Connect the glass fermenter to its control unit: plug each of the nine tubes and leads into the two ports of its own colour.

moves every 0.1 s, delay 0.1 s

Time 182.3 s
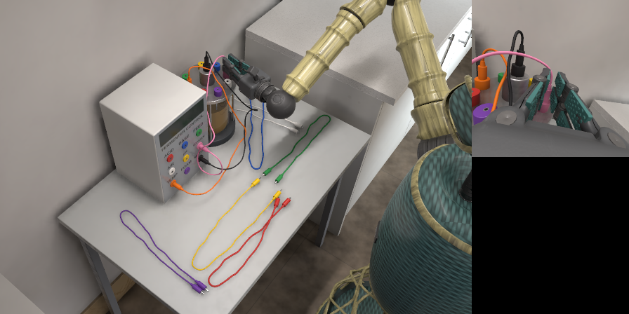C550 R497754558434497575575500566013e617697581

R500499501
R500498500499500498513
R500497500
hold
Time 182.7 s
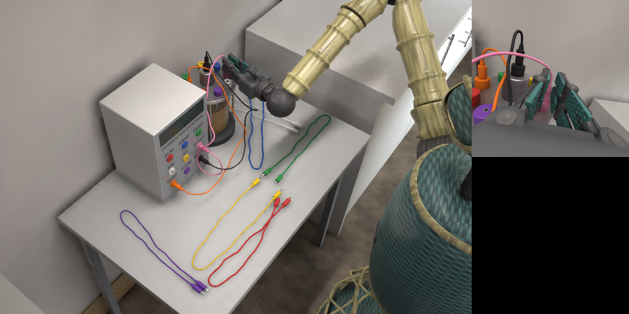C550 R497754558434500575575500566014e618696581

hold
hold
hold
R508499491
R517498480e501497499
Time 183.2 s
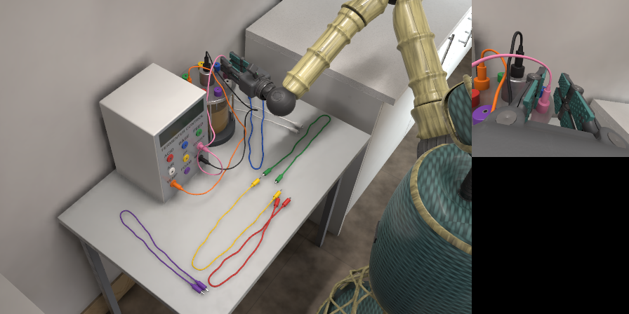C550 R497753558434500575575499566026e618696581

R527496469499501499500e498491493
R532497463496504497540e492476481
R528501465490512493500e481478479
R522505470485519489500e473487482
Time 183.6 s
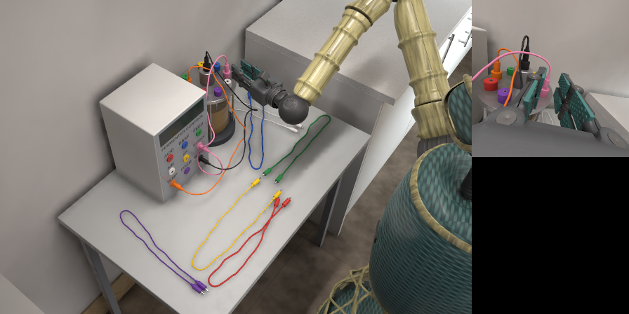C550 R507752547435504576576500565028e618690577

R520511474480522487500e471494486
R521513476477523488500e475498490
R522514475474524490500e479504494
R521516475472526492500e487496491
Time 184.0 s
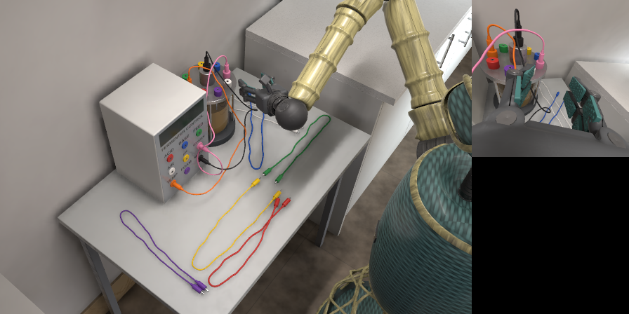C550 R517756535463535586592500539066e607687571

R521518476470527494500e499479482
R521518475469527497500e510469478
R520519475469528500500e515484493
R517523477469528503500
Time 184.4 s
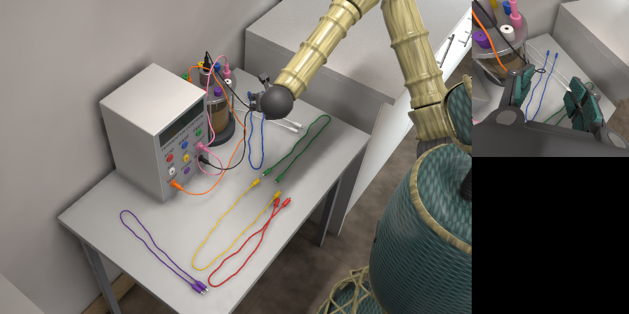C550 R526764525498571570600502501066e606680565

R514530480469528506500
R512536481470528509500
R509541481472528511500e524544538
R506548484475526513500e526548538
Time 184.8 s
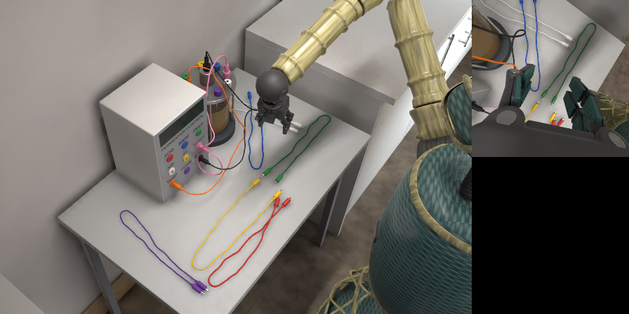C550 R533777516511595530592502460066e613688574

R503551488480522513500e524546532
R502550491487515509500e511536521
R500543494493508505500
R499531497
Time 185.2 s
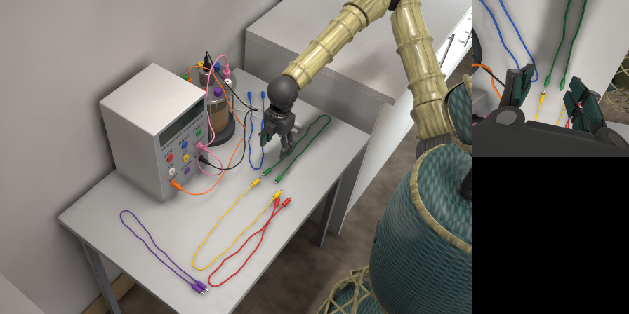C550 R534798510499600500575501433066e621706587

R500518499
R500510500
R499505499
hold
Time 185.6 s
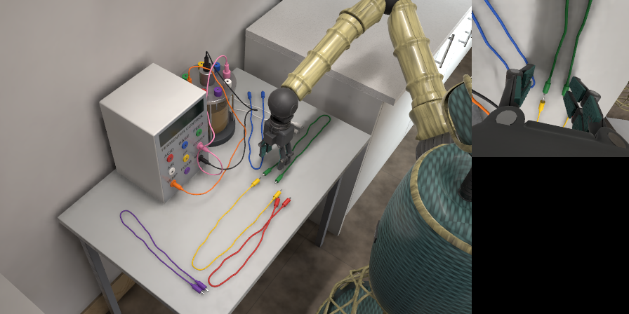C550 R534808510497600498573501432066e619709588

R500500500
hold
hold
R500503499500500500460
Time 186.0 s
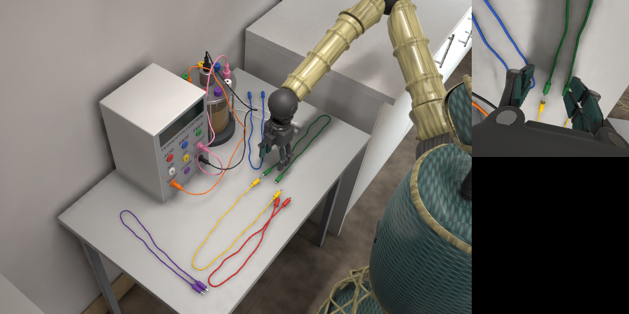C550 R534808510497600498573501432066e619709588

R500507499
R501509500
R501509500
R500510499499501501500e499508503
